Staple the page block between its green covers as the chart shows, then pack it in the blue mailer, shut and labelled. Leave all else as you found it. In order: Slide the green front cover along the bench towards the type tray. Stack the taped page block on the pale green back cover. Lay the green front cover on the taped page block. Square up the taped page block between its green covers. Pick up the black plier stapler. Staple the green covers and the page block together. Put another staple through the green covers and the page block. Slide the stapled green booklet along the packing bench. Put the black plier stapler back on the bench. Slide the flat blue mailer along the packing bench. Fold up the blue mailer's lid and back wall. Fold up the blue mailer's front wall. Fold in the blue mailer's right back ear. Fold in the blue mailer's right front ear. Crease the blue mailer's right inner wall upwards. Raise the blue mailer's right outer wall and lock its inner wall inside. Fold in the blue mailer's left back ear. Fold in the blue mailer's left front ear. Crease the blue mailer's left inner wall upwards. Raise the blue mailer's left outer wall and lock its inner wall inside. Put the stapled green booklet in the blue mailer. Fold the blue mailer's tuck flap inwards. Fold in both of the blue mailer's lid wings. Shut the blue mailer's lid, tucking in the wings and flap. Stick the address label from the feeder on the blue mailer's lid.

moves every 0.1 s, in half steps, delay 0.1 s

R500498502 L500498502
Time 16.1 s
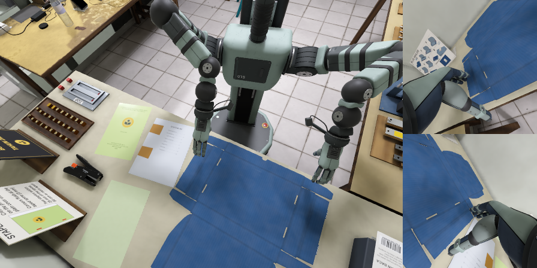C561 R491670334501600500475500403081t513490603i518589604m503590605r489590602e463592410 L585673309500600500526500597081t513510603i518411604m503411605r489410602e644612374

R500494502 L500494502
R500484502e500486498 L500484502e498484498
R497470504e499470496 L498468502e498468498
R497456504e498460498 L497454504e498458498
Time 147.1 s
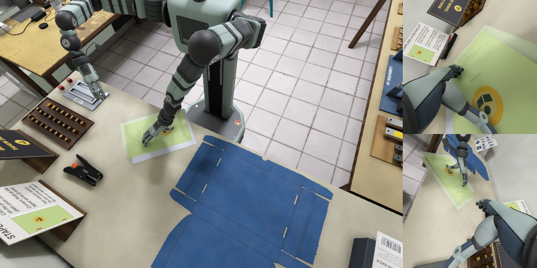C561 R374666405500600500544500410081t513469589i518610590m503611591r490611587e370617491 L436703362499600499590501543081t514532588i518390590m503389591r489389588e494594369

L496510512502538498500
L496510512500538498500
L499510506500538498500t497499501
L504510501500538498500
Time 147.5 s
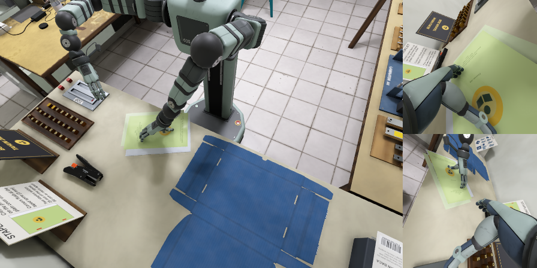C561 R374666405500600500544500410081t513469589i518610590m503611591r490611587e370617491 L434703364499600499598501518081t514531589i518390590m503389591r489389588e496595368

L507510497502540498500
L509510495502540498500
L509510495500540498500t497499500
L508510497500538498500
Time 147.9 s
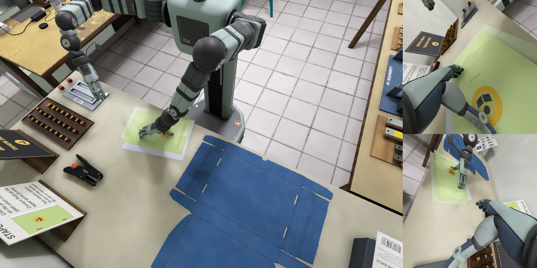C561 R374666405500600500544500410081t513469589i518610590m503611591r490611587e370617491 L434703363499600500599501490081t513531589i518390590m504389591r489389588e497597366

L508510497500538498500
L508510497500536498500
L508510499500524498500t498500501m502503501
Lt499500501
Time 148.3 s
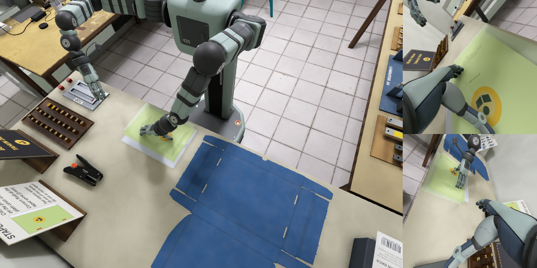C561 R374666405500600500544500410081t513469589i518610590m503611591r490611587e370617491 L435703362499600500594501465081t512531588i518390590m503389591r489389588e497599365

hold
Lt499499501m501503502
R508500499500498500500 L506506501
R540506502500490500500 L506490501
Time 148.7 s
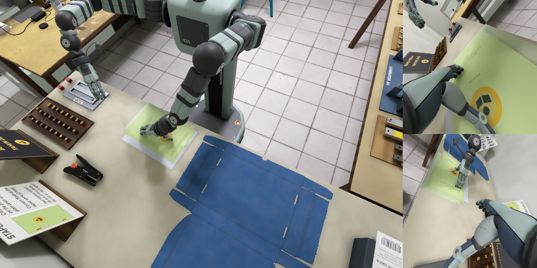C561 R374666405500600500544500410081t513469589i518610590m503611591r490611587e370617491 L435703362499600500593500464081t512531589i518390589m504389590r489389588e497600365

R572512504500482500500 L503472494t500499501m501504503
R588514506500478500500 L486466458500506500500t501500500m500502501
R592514509500476500500 L470470423500510500500m499499499
R590516507500476500500 L463476402500512500500m499497498
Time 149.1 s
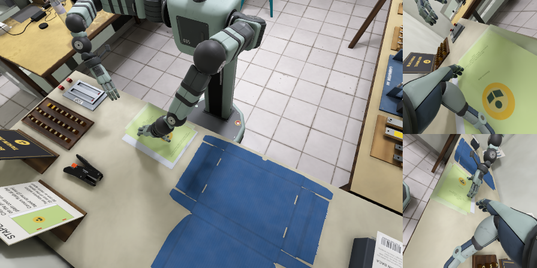C561 R388669406500600500555500417081t513469589i518610590m503611591r490611587e370618491 L433698356500600500592500461081t512531589i518390590m505392592r489389588e498598365

R590518505500476500500 L463478404500512500500m499498499
R590516507500476498500 L480486441
R586518504500478498500
R574530490500480500500
